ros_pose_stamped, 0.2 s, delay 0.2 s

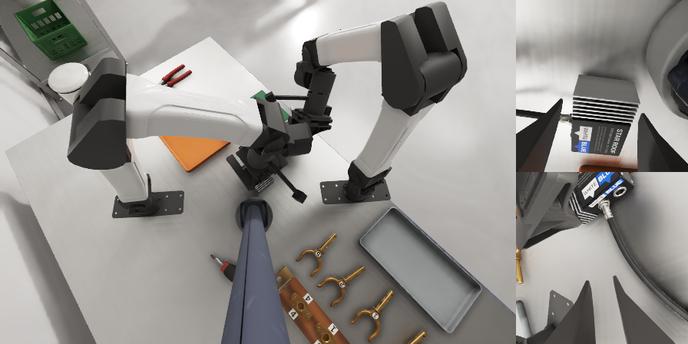R 193 -118 71, -60 22 -77, 78 34 -52, 23. L 97 -33 45, 15 12 -98, -54 84 2, 75. Camera -104 -4 619, 36 -2 -93, -7 -100 0
right_pose: {position: {x: 0.1935, y: -0.1183, z: 0.0707}, orientation: {x: -0.565, y: -0.751, z: 0.102, w: 0.326}}
right_gripper: {position: 0.0231}
left_pose: {position: {x: 0.0969, y: -0.0328, z: 0.0446}, orientation: {x: -0.279, y: 0.955, z: 0.037, w: 0.089}}
left_gripper: {position: 0.0750}

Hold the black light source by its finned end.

left_pose: {position: {x: 0.0963, y: -0.0336, z: 0.0223}, orientation: {x: -0.281, y: 0.955, z: 0.033, w: 0.089}}
